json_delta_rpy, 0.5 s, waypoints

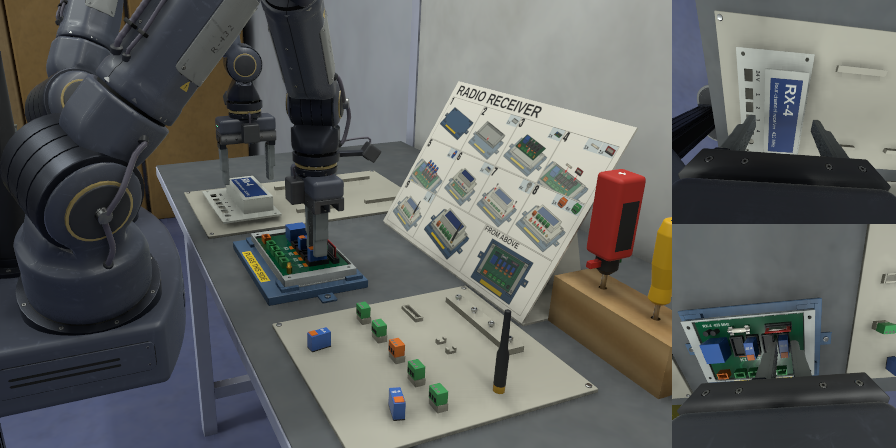R 391 -22 50, 0 0 -100, 0 -100 0, 19. L 373 328 66, 0 0 -100, 100 1 0, 80. Base. Camera 82 -869 443, 35 86 -37, 93 -37 0

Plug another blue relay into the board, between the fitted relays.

{"right": {"position": {"x": -10.6, "y": -92.3, "z": 29.8}, "rotation": {"roll": 0.1, "pitch": -0.1, "yaw": 0.4}, "grip": 0.38}, "left": {"position": {"x": -0.2, "y": -1.0, "z": 0.1}}, "base": {"forward": 0.2, "left": 0.0, "turn_left": 0.0}}
